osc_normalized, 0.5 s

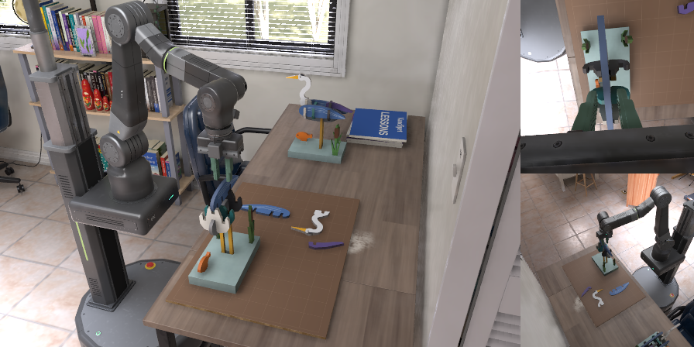R 494 -182 299, 0 1 -100, 100 1 0, 25. Base. Camera 946 -1159 952, -28 81 -52, 95 32 -3

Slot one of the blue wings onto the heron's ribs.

[-0.001, -0.001, -0.145, 0.006, -0.006, 0.000, 0.54, 0.000, 0.000, 0.000]
